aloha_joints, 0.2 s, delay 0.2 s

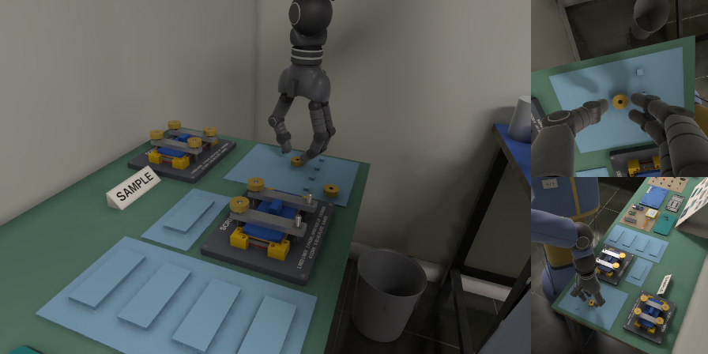R joints 119 23 -124 117 -59 15 -25, 663 -61 846, -1 1 -100, -91 -41 1, 33, tips 0 -29 177, 15 27 178, -15 27 178. Torso joints 563. Camera 114 341 1157, 75 -44 -50, -49 -87 4
[2.076, 0.400, -2.164, 2.035, -1.028, 0.257, -0.430, 0.22, 0.000, -0.029, 0.177, 0.015, 0.027, 0.178, -0.015, 0.027, 0.178, 0.563]

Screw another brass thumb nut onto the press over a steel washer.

[2.071, 0.397, -2.166, 2.035, -1.029, 0.248, -0.428, 0.21, 0.000, -0.029, 0.177, 0.015, 0.027, 0.178, -0.015, 0.027, 0.178, 0.563]
